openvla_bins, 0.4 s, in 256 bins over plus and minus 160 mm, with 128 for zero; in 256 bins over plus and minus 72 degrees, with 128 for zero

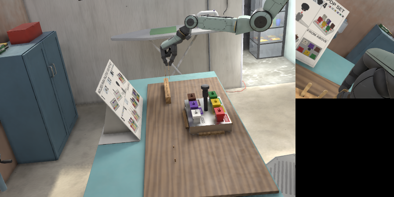R 117 -203 1616, 2 89 46, -98 -7 17, 0, tips 19 48 148, 22 64 150, 8 53 77, -14 51 68. Base. Camera 724, -12 -89 -44

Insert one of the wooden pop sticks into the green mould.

166 132 65 128 128 128 0 128 128 128 128 128 128 128 129 127 128 129 127 128 128 128
